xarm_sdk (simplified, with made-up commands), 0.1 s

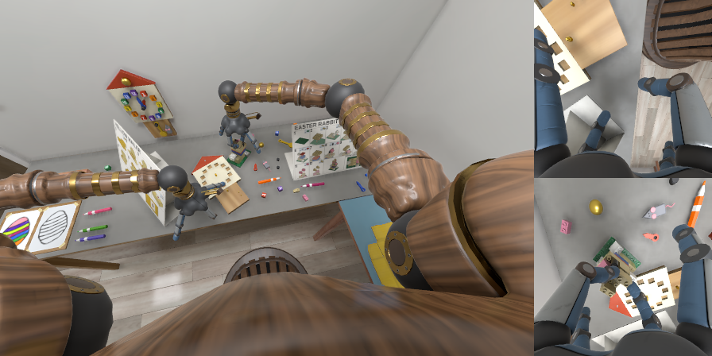R 735 20 141, -1 -1 -100, -76 65 0, 26, tips 0 -22 178, 116 0 177, 0 24 178, -121 0 175. L 413 221 103, 0 0 -100, -69 -73 0, 80, tips 0 49 179, 143 0 160, 0 -50 179, -146 0 158. Base. Camera 103 -10 858, 48 -9 -87, -18 -98 0
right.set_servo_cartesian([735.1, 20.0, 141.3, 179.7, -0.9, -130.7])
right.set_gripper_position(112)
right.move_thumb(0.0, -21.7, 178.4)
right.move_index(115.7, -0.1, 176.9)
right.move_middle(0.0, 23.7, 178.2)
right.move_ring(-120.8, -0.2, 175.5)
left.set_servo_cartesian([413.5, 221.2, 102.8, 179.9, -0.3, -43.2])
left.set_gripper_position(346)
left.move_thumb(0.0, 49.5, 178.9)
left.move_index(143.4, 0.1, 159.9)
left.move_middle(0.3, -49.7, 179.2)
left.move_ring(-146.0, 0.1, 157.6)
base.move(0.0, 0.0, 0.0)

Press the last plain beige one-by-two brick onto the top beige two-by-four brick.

right.set_servo_cartesian([735.1, 20.2, 135.3, 179.7, -0.8, -130.8])
right.set_gripper_position(47)
right.move_thumb(0.0, -7.9, 171.2)
right.move_index(116.1, -0.1, 176.7)
right.move_middle(0.2, 3.8, 167.2)
right.move_ring(-120.5, -0.1, 175.6)
left.set_servo_cartesian([413.5, 221.2, 102.6, 180.0, -0.2, -43.2])
left.set_gripper_position(344)
left.move_index(147.1, 0.1, 156.3)
left.move_middle(0.3, -49.6, 179.3)
base.move(0.0, 0.1, 0.0)
